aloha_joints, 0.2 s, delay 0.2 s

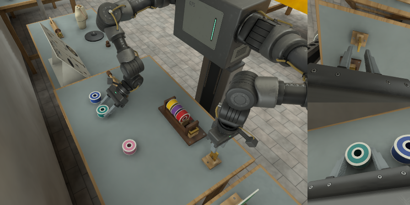R joints 89 1 -129 97 -60 -62 10, 622 -73 18, 84 -1 -54, -1 -100 0, 57. L joints 118 64 -123 130 -77 5 59, 381 405 116, -1 -1 -100, 100 -6 -1, 30. Torso joints 745. Camera 796 591 795, -38 -54 -75, -82 58 0
[2.052, 1.121, -2.139, 2.273, -1.339, 0.082, 1.037, 0.28, 1.554, 0.017, -2.252, 1.689, -1.042, -1.086, 0.174, 0.52, 0.745]

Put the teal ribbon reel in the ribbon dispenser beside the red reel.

[2.055, 1.121, -2.138, 2.275, -1.340, 0.083, 1.039, 0.28, 1.571, 0.043, -2.190, 1.725, -1.108, -1.076, 0.185, 0.47, 0.744]
